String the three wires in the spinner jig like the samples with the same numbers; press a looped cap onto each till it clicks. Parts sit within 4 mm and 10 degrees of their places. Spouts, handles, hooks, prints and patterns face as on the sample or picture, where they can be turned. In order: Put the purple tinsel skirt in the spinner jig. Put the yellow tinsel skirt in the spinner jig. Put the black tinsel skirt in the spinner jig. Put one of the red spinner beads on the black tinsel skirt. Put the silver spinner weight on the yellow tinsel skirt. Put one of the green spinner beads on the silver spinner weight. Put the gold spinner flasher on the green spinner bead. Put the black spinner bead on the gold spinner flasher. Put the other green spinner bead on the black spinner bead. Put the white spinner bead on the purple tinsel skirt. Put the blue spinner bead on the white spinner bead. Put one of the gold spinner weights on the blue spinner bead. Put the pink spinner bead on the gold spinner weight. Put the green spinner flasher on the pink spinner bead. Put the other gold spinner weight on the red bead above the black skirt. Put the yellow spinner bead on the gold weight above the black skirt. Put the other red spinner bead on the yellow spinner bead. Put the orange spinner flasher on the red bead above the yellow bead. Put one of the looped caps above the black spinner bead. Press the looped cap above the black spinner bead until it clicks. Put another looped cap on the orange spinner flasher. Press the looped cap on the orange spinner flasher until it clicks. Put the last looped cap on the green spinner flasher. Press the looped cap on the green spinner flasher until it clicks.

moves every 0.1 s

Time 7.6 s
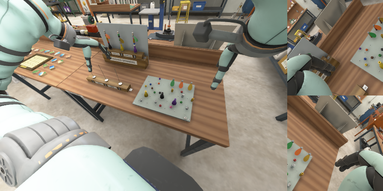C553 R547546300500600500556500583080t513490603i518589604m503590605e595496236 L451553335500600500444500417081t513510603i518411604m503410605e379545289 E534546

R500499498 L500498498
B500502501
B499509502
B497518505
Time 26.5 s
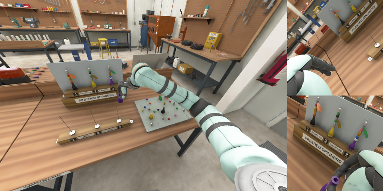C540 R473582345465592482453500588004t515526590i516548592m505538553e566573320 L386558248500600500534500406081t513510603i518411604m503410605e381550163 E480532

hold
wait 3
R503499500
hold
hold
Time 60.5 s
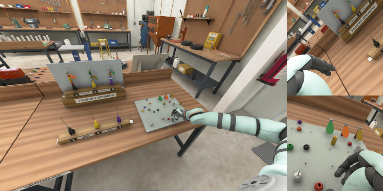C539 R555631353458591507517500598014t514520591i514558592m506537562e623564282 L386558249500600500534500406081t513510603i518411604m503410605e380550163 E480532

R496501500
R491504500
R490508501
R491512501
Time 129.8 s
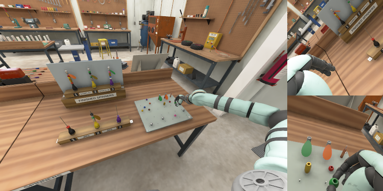C539 R562619376459591506513499599004t515526590i515550591m505537558e617558291 L386558248500600500534500406081t513510603i518411604m503410605e380550163 E480532

R455478483500494500500
R453481482499493501500
R453481483499493501500
R453481483500493500500t500503500i500497499m500500499
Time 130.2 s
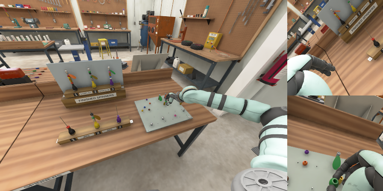C539 R541611368458591501503500600004t515526590i515550591m505537558e615559295 L386558248500600500534500406081t513510603i518411604m503410605e380550163 E480532

R453481482500493500500e486503516
R453480482500493500500t500503499
R454480483500493500500
R454481483500493501500m500501499
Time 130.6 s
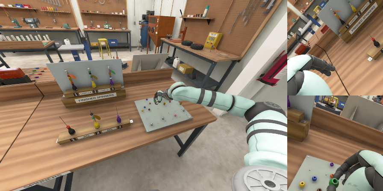C540 R520603360459591497493500600004t514527590i515550592m505537557e608560302 L386558248500600500534500406081t513510603i518411604m503410605e380550163 E480532

R453481482500493501500
R453481482500493500500
R454481483500493500500
R454480483500493501500
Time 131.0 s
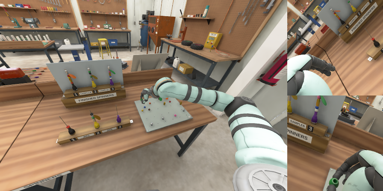C540 R499595353459591493482500598004t514527590i515550592m505537556e595563311 L386558248500600500534500406081t513510603i518411604m503410605e381550163 E480532

R454481482500493501500
R453483482500493500500
R453485482500493500500
R452489482500493501500
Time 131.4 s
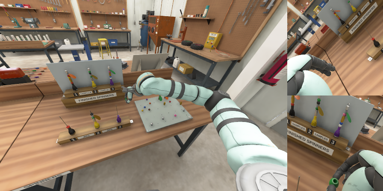C540 R478589345460591488472500596004t514527590i515550592m505537556e578562319 L386558248500600500534500406081t513510603i518411604m503410605e381550163 E480532

R451493482500493501500
R452497482500493500500
R452500482500493500500
R452501482500494501500
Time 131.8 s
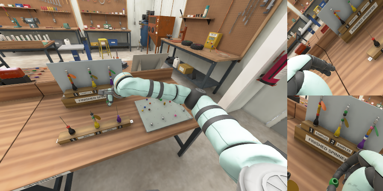C540 R456588337462591484462501592004t514527590i515550592m505537556e558563323 L386558248500600500534500406081t513510603i518411604m503410605e381550163 E480532

R454501482500494501500
R460502484501494501500
R468504487501495501500
R480506492500497501500
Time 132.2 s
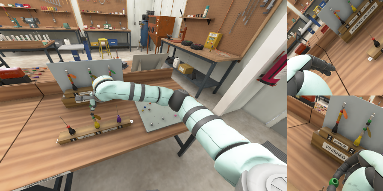C539 R439590331464591481454500589004t514527590i515550592m505537556e541564321 L386558248501600500534500406081t513510603i518411604m503410605e381550163 E480532

R490507496
R497504498500499501500t500502500
hold
Rm500499501
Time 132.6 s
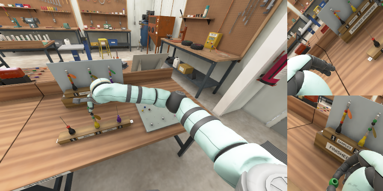C540 R437592330463591480453500588004t514526591i515550592m505537556e538566320 L386558248500600500534500406081t513510603i518411604m503410605e381550163 E480532

hold
hold
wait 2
R503498500
hold
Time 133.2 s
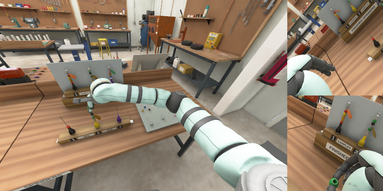C540 R437592330463591480453500588004t514526591i515550591m505536557e539566320 L386558248501600500534500406081t513510603i518411604m503410605e381550163 E480532

hold
hold
R501503499
R502506499
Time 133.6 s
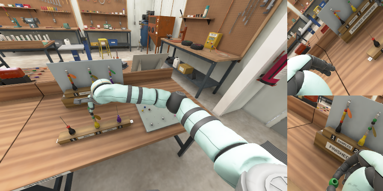C539 R437593330463591480453500588004t514526591i515550591m505536557e539566320 L386558248501600500534500406081t513510603i518411604m503410605e381550163 E480532

R502506499
R501505499
R501508499
R501512499
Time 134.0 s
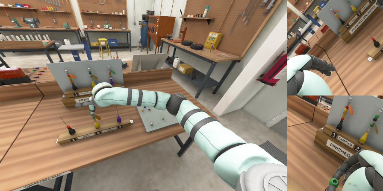C540 R437597330463591480453500588004t514526591i515550591m505536557e539569320 L386558248501600500534500406081t513510603i518411604m503410605e381550163 E480532

R501512499
R501509500
R502505500
hold
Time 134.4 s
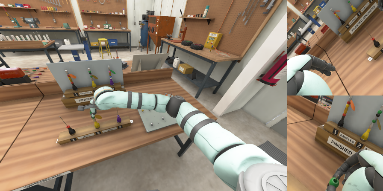C539 R437601330463591480453500588004t514526591i515549591m505536557e539571319 L386558248501600500534500406081t513510603i518411604m503410605e381550163 E480532

hold
R501499499
hold
Ri500498500
Rt500501500i500499500
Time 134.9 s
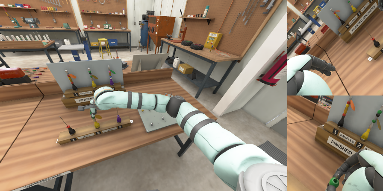C539 R437601330463591480453500588004t514526591i515549591m505536557e539571319 L386558248501600500534500406081t513510603i518411604m503410605e381550163 E480532

R501498500t500499500i500501500
R501497500t500498500
R502497500t500498500i500502500
R505494501t500497500i500503500
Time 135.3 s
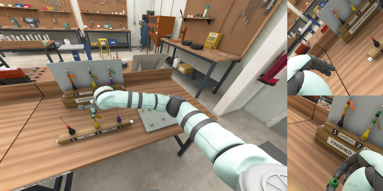C540 R438601330463591480453500588007t514524591i515551591m505536557e539571319 L386558248501600500534500406081t513510603i518411604m503410605e381550163 E480532

R509489503t499495500i499507500m500500501
R516482506t500497500m500500503
R523477509500501500500m500500504
R534478509500503500500m500500504
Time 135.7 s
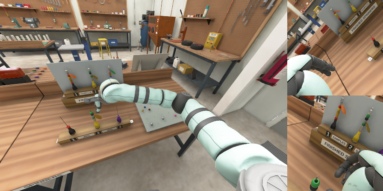C540 R446593334463591481454500589014t514521591i514557591m505536560e545568321 L386558248501600500534500406081t513510603i518411604m503410605e381550163 E480532

R545483508500505500500
R551490507500506500500
R553496506500507499500m500500501
R553499504499508499500
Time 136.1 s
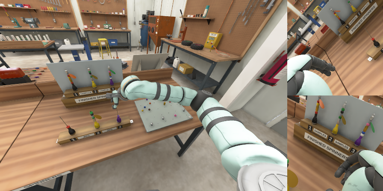C540 R467590337461591485464499593014t514521591i514558591m505536562e564565322 L386558248501600500534500406081t513510603i518411604m503410605e381550163 E480532

R553501504499508500500
R553504505500508500500e548492488
R553507506500508499500e547493484
R552510507500508499500
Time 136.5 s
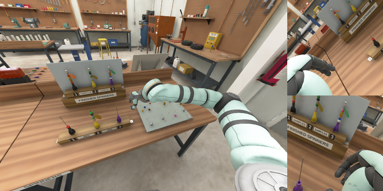C539 R490592340459591490475499597014t514521591i514558591m505536562e586563317 L386558248501600500534500406081t513510603i518411604m503410605e381550163 E480532

R551513507500508500500
R550515507499508500500
R550516507499508500500
R550516507500508499500
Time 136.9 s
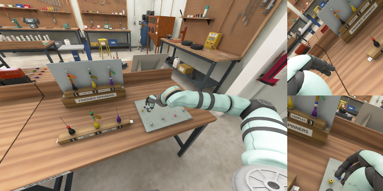C539 R512600344458591495488500599014t514521591i514558591m505536562e604560305 L386558248501600500534500406081t513510603i518411604m503410605e381550163 E480532

R549515507500508499500
R549515506500508500500
R549515507500508500500
R549515507500508500500
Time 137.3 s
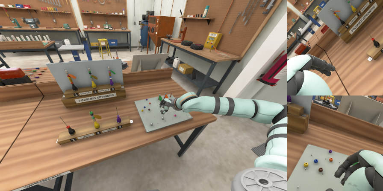C539 R533607347457591500500500600014t514521591i514558591m505536562e617553293 L386558248501600500534500406081t513510603i518411604m503410605e380550163 E480532

R549515507500508500500
R549515507500508499500
R549515507500508499500
R549516507500508500500
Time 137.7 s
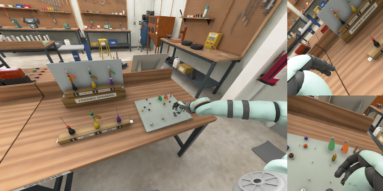C539 R555614351458591505512500599014t514521591i514558591m505536562e622543283 L386558249500600500534500406081t513510603i518411604m503410605e380550163 E480532

R548515506500508500500
R549515506500509499500
R549515507500509499500
R547516507500508500500
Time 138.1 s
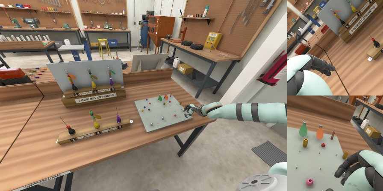C539 R577622354459591510524500597014t514521591i514558591m505536562e623538279 L386558249500600500534500406081t513510603i518411604m503410605e380550163 E480532

R545517506501508500500
R539517505501507499500
R531515504500505499500
R521511502500504500500
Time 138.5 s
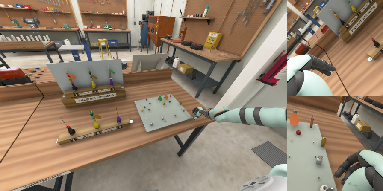C539 R593629357460591514533500595014t514521591i514558591m505536562e624541278 L386558249500600500534500406081t513510603i518411604m503410605e380550163 E480532

R513506501500503500500
R506502500
hold
hold
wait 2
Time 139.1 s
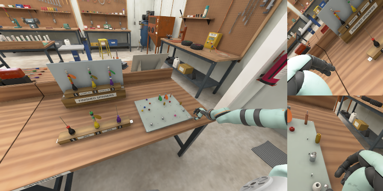C539 R595631357460591514535500594014t514521591i514558591m505536562e624542278 L386558249500600500534500406081t513510603i518411604m503410605e380550163 E480532

R499498499
R498498499
hold
hold
hold
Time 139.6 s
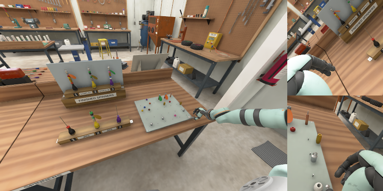C539 R594631357460591514535500594014t514521591i514558591m505536562e624542278 L386558249500600500534500406081t513510603i518411604m503410605e380550163 E480532

R496501501
R491504502
R490509502
R490513502e499515506
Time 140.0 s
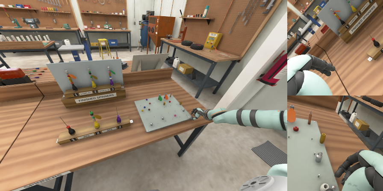C539 R591633358460591514535500594014t514521591i514558591m505536562e624546279 L386558249500600500534500406081t513510603i518411604m503410605e380550163 E480532

R494512501
R498509500
R500504499
R501500499
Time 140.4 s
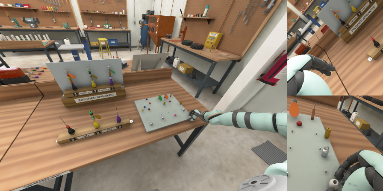C540 R590637358460591514535500594014t514521591i514558591m505536562e624550280 L386557248500600500534500406081t513510603i518411604m503410605e380550163 E480532

hold
hold
Rt500503499i500497500
Rt501505499i501495500
Rt500502500
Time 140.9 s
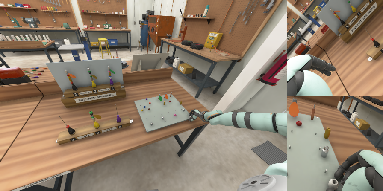C540 R590637359460591514535500594010t514523590i515555591m505536562e624550280 L386558248500600500534500406081t513510603i518411604m503410605e380550163 E480532

Rt500499500i501495500
Ri500495500
Rt500498500i500495500
Ri500495500
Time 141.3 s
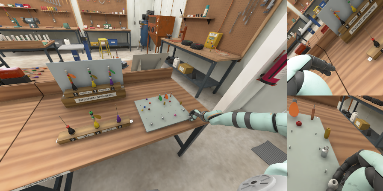C540 R590637359460591514535500594008t514522590i515550592m505536562e624550280 L386558248500600500534500406081t513510603i518411604m503410605e380550163 E480532

Ri501495500
Ri501495500
Rt500501500i500499500
Rt500504499i500499498m500500498
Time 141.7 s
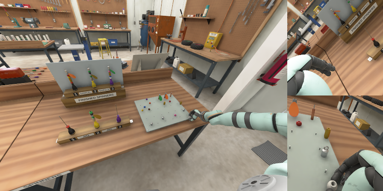C540 R590637359460591514535500594007t514521591i516545592m505536562e624550280 L386558248500600500534500406081t513510603i518411604m503410605e380550163 E480532

Rm500500497
Rt500504499i500497498
Rm500500497
hold
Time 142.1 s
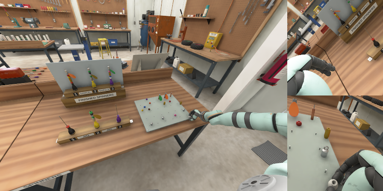C540 R590637359460591514535500594005t515524591i515547592m506536559e624550280 L386558248500600500534500406081t513510603i518411604m503410605e380550163 E480532

Rm500500497
hold
R500498499
R500493499
R500485499
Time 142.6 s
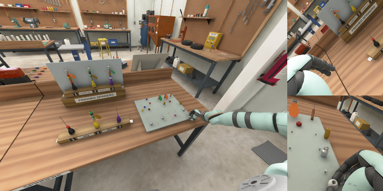C540 R590636358460591514535500594005t515524591i515547592m506536556e624549280 L386558248500600500534500406081t513510603i518411604m503410605e380550163 E480532

R499476499
R496468498500499500500
R484466497500497500500
R470468495500494500500
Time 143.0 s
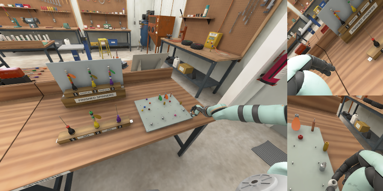C540 R587624358460591514533500594005t515524591i515547592m506536556e623539279 L386557248500600500534500406081t513510603i518411604m503410605e380550163 E480532

R460474494500492500500
R455480493500491501500
R453483493500491501500
R452483493500490500500
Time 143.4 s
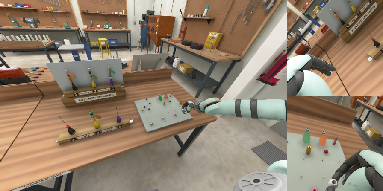C540 R568615355459591509521500598005t515524591i515547592m506536556e622538280 L386558248500600500534500406081t513510603i518411604m503410605e380550163 E480532

R452483493500490501500
R453483493500491501500
R452483493500491501500
R452483493500490501500
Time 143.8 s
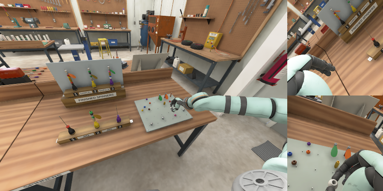C540 R546608352458591502506500600005t515524591i515547592m506536556e620545286 L386558248500600500534500406081t513510603i518411604m503410605e380550163 E480532

R453483493500490500500e488517522
R453483493500491500500e483517525
R452483493500491501500e480518526
R453483493500490501500
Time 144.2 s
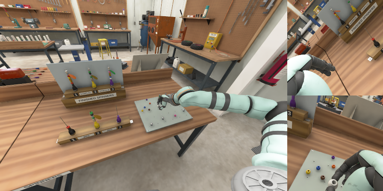C539 R524602350458591496492500600005t515524591i515547592m506536556e613554297 L386558249500600500534500406081t513510603i518411604m503410605e380550163 E480532

R453484493500490501500
R453483493500491501500
R453483493500491501500
R453483493501491501500
